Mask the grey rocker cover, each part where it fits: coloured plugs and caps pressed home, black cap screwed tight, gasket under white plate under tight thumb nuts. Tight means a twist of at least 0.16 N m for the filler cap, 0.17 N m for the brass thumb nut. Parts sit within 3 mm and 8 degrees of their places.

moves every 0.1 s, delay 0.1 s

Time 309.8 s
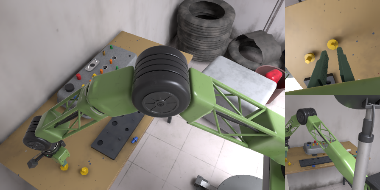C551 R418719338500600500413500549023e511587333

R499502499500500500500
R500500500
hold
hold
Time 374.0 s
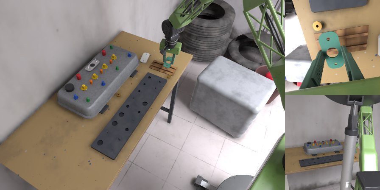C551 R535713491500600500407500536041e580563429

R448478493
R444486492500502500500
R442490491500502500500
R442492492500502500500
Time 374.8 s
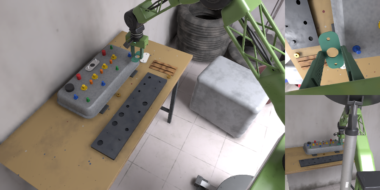C551 R487701484501600500409501542041e556575420

R442494492500503500500
R442495492
R442494492501502501500
R442494491501502501500
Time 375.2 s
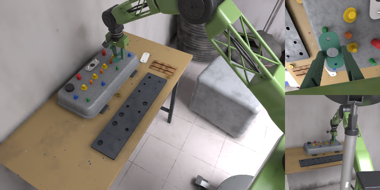C551 R462699480501600500411501545041e543587417

R443494491500502501500
R448497493
R454501494500501500500
R465508495
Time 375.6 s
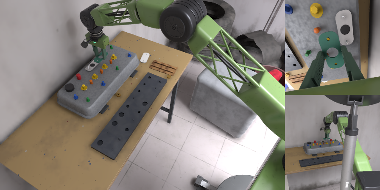C551 R439696477501600500412501547041e530605415

R477515497500501501500
R489514499
R496510500
R500505500
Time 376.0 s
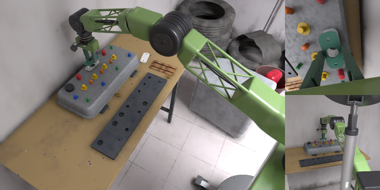C551 R430701476500600500413500548041e525613415

hold
hold
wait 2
R500501501
R500503501500501499500
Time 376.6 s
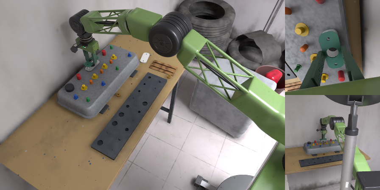C551 R430702476500600500413500548041e525613415

R500505501
R499505500
R500505500
R500505500
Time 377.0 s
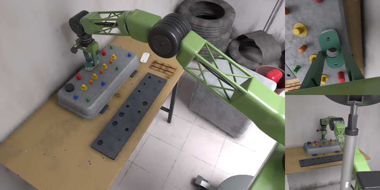C551 R430704476501600500413501549041e525615415

R500505500
R500505500
R500505500
R500505500
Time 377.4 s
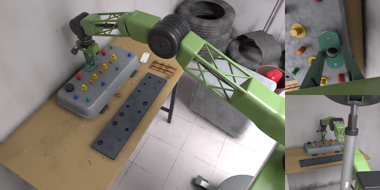C551 R430707476501600500413501549041e524616415

R500505500
R500506500
R500506500
R500505500
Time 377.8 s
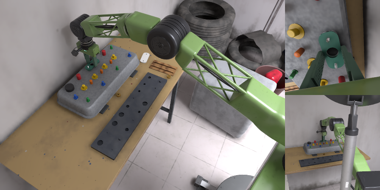C551 R430709476501600500413501549041e524617416

hold
hold
R500501500500500500511
hold
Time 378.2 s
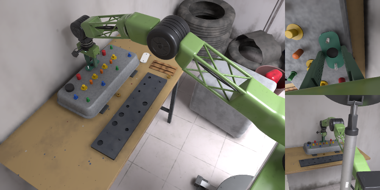C551 R430710476501600500413501549041e524617416

hold
hold
hold
hold
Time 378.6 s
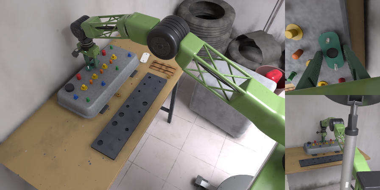C551 R430710476501600500413501549052e524617416

hold
R501494500
R502487501
R508476504500499500500
R517471509500498500500
R531474518500498500500
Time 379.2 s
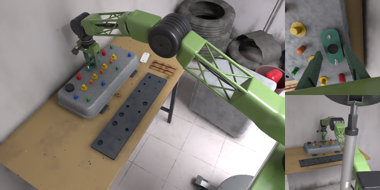C551 R433703477501600500412501548052e527610416

R542482525500497500500
R549492529500496500500
R551498528500496500500
R551503529500496500500
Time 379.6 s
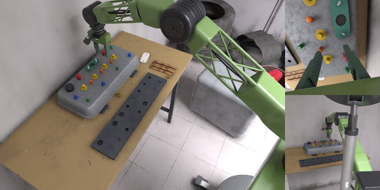C551 R451696488500600500410500544052e540596422

R551505529500496500500
R551505529500496500500
R551506529500496500500
R551509529500495500500
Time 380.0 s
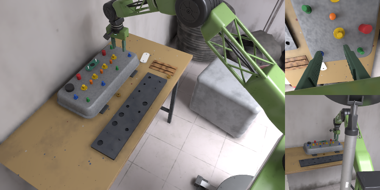C551 R473699500500600500408500539052e552588429

R550513528500495500500
R547519527500496500500
R544525525500497499500
R535532521500497499500
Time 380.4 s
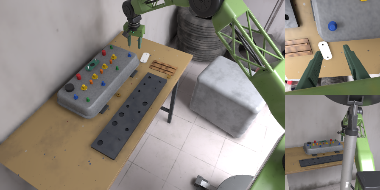C551 R493705512499600500405499532052e563587438

R526534515500497500500
R516532509
R508528504500499500500
R503521501
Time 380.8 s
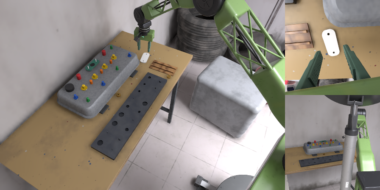C551 R503719518500600500404500529052e565592444

R502512501
hold
R500502500
hold
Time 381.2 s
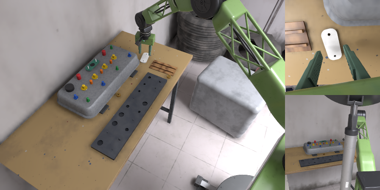C551 R504724518500600500404500529052e564594445

hold
R500507500
R500514499
R500518499
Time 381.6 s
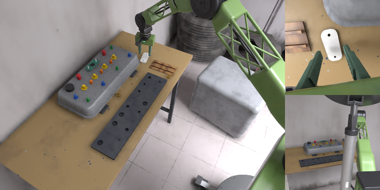C551 R504727518500600500404500529052e564595446

R500516499
R500512500
R499509500
hold
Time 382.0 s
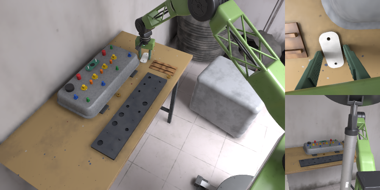C551 R504732517500600500404500529052e562599447

hold
hold
R500501500500500500479
hold
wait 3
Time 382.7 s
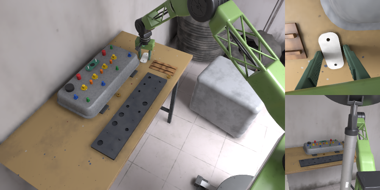C551 R504733517500600500404500529048e562599447

hold
hold
hold
hold
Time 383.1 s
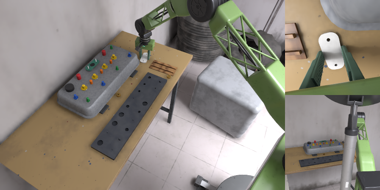C551 R504733517500600500404500529041e562599447

hold
R500494500
R500487500
R499474500
R497464499500501500500
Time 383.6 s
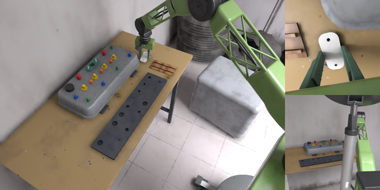C551 R504729517500600500404500529041e563596445

R493452496500502500500
R488448493500502500500
R481447489500503500500
R473452484500503500500
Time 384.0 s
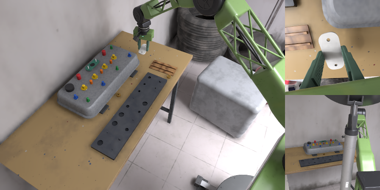C551 R500709515500600500405500531041e565585439

R464461479500504500500
R458470477500504500500
R454480474499504500500
R451488472499504500500
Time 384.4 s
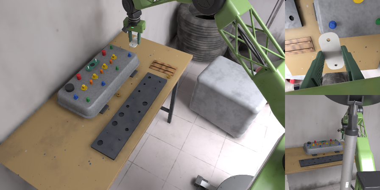C551 R484693506500600500407500537041e557584430

R450497471500504500500
R449502471500504500500
R449504471500503500500
R449505471500503501500
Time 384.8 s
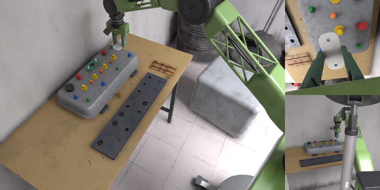C551 R463691494500600500409500542041e545591423

R449506471500503501500
R451506472500503500500
R455509474500503500500
R461511478
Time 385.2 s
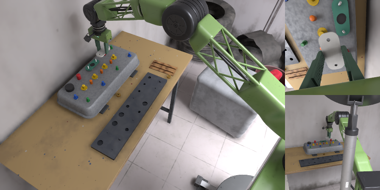C551 R441694482500600500411500546041e532604417

R471514484500502501500
R482518490
R491515495
R497510499
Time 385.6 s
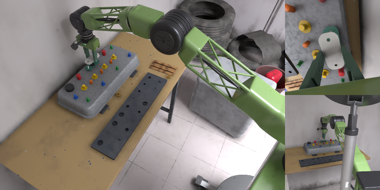C551 R431700476500600500412500548041e526612415

R500505500
hold
hold
hold
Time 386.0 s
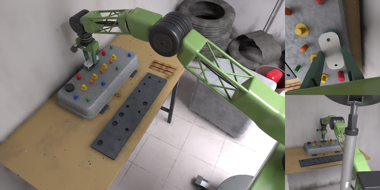C551 R430702475499600500412500548041e525613415

hold
R500501501
R500503501500500499500
R500504500
R500505500
R500505500
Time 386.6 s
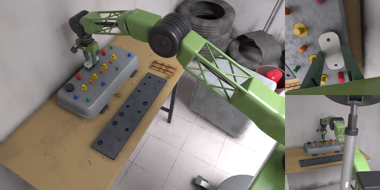C551 R430704476500600500412500548041e525614415

R500506500
R500506500
R500505500
R500506500
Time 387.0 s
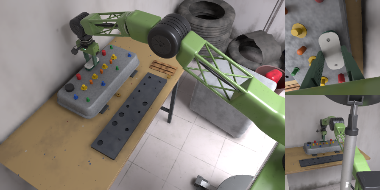C551 R430706476500600500412500548041e524615415

R500505500
R500505500
R500505500
hold
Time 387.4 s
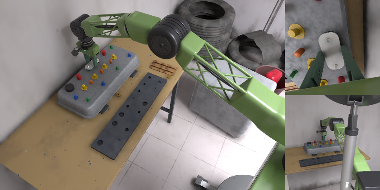C551 R430709476500600500412500548041e524616416

hold
R500501500500500500511
hold
hold
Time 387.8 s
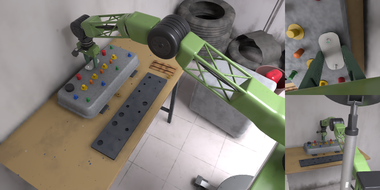C551 R430709476500600500412500548052e524616416

hold
R500499500
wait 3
R501494500
R503486498500502500497
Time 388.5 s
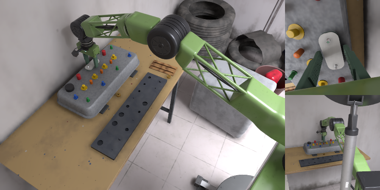C551 R430708476500600500412500548052e524616415

R511478490500509500500
R520476480500516500490
R530480471500525500500
R536487466500532500493
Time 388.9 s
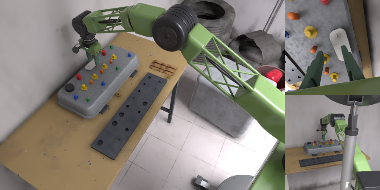C551 R438699468500600500426500567042e531598410

R537493464500535500500
R536495465500536500500
R535500466500537499500
R534505467499537499500
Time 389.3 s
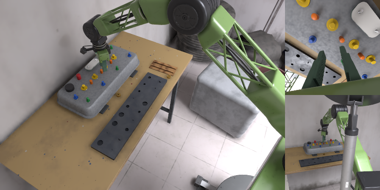C551 R454698453500600501470499595035e540577401

R531516470499537500500
R529526473500537500500
R522536479500534499500
R515541485499530500500
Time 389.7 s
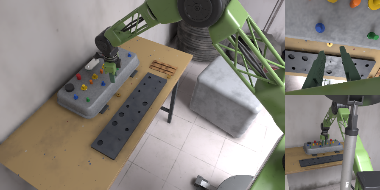C551 R466708441500600501523499597035e543571396

R509540492499523500500
R505533495500516500500
R501522497500509500500
R500514499500505500500
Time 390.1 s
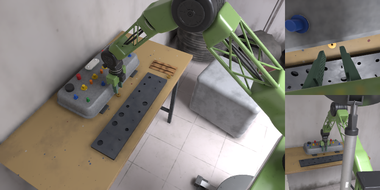C551 R468722439500600500547500588035e539577398

R500507500
hold
hold
hold
hold
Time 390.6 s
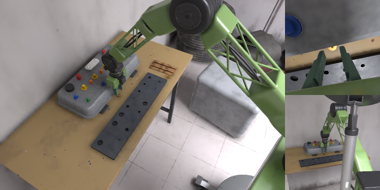C551 R468724439500600500549500587035e539578399

R499507501
R499514501499501499500
R499518501
R500516500500500500500
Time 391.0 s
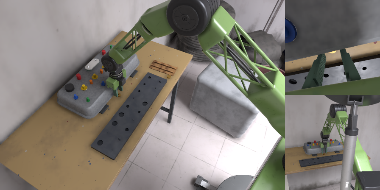C551 R468728439501600499550500587035e537581400

R500513500
R500509500
R500504500
R500501500
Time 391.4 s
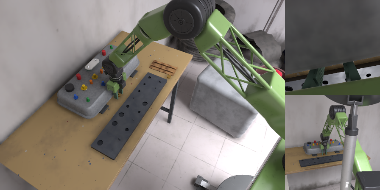C551 R468733439500600500549500587035e535583401

hold
R500500500500500500479
hold
hold
hold
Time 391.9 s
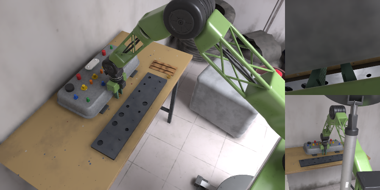C551 R468733439500600500549500587024e535583401

hold
hold
hold
hold
R504496498
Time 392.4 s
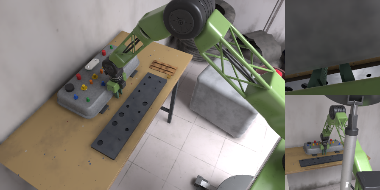C551 R468733439500600500549500587023e535583401

R508490495500498500500
R513478493500490500500
R514468492500481500500
R510460495500472500500
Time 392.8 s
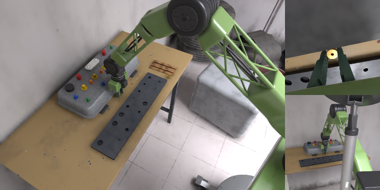C551 R472726437500600500540500592023e540575398

R503458500500467500500
R494464509500465500500
R487471517500465500500
R482480522500465499500
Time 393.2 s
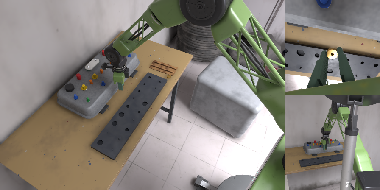C551 R472710439500600500493500600023e546568396

R480486524500464500500
R479491525500464500500
R479492525500465500500
R479494524500465501500
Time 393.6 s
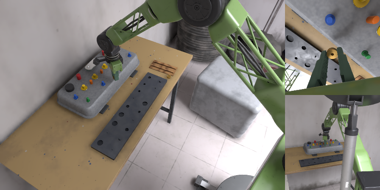C551 R463704449501600500444501583023e543574401

R479494524500464501500
R480493524501464501500
R479494525501464500500
R479493526500465500500
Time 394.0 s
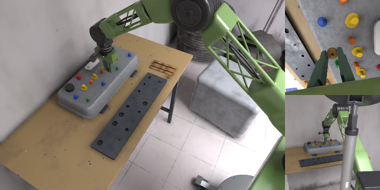C551 R454701459500600500410500543023e539582406

R478494527500465500500
R477493528500464501500
R475493528501465501500
R475496529501468500500
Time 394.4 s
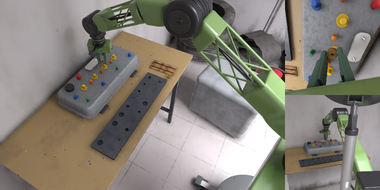C551 R445698471500600500400500491023e534595412

R476498528500471500500
R480505524500477501500
R485512518500483501500
R492513510501490500500
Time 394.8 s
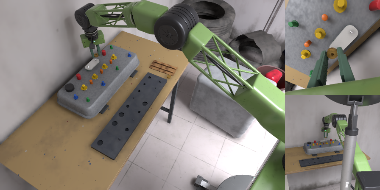C551 R436698482500600500411500454023e528612419

R497511504
R500505500
R500502500
hold
